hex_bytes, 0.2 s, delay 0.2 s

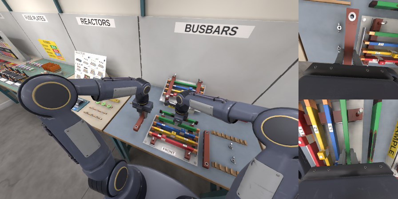R 176 555 360, 0 100 0, 39 0 92, 12. L -37 506 384, 0 100 0, 92 0 -39, 26. Base. Camera 617, 0 69 72, 100 0 0

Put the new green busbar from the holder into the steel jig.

8077FF83A800800800FFF800800800800800800FF5800800800
